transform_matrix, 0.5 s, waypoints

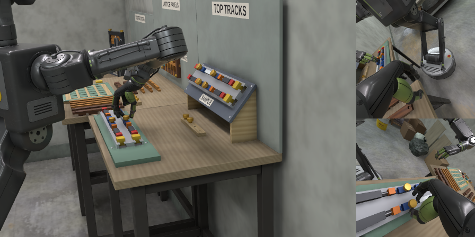R 384 -117 68, 0 1 -100, -14 99 1, 31, tips 12 26 123, 24 75 125, 6 68 124, -10 41 58, -21 40 53. L 402 321 65, 0 0 -100, 66 75 0, 30, tips 15 -24 124, 24 -69 125, 6 -70 125, -10 -40 66, -21 -39 60. Base. Camera -781 -1276 516, 75 59 -28, 60 -80 -6
right matrix: -0.991 -0.136 0.000 0.384 -0.136 0.991 0.006 -0.117 -0.001 0.006 -1.000 0.068; gripper: 0.031; thumb: 0.012 0.026 0.123; index: 0.024 0.075 0.125; middle: 0.006 0.068 0.124; ring: -0.010 0.041 0.058; little: -0.021 0.040 0.053
left matrix: -0.752 0.659 -0.001 0.402 0.659 0.752 0.001 0.321 0.001 0.000 -1.000 0.065; gripper: 0.030; thumb: 0.015 -0.024 0.124; index: 0.024 -0.069 0.125; middle: 0.006 -0.070 0.125; ring: -0.010 -0.040 0.066; little: -0.021 -0.039 0.060
base: 0.000 0.000 0.000

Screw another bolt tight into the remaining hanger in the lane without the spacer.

right matrix: -0.995 -0.104 0.008 0.389 -0.104 0.995 0.005 -0.123 -0.009 0.004 -1.000 0.079; gripper: 0.030; thumb: 0.015 0.026 0.124; index: 0.024 0.070 0.125; middle: 0.006 0.070 0.125; ring: -0.010 0.040 0.065; little: -0.021 0.039 0.058
left matrix: -0.752 0.659 -0.002 0.403 0.659 0.752 0.000 0.321 0.001 -0.001 -1.000 0.065
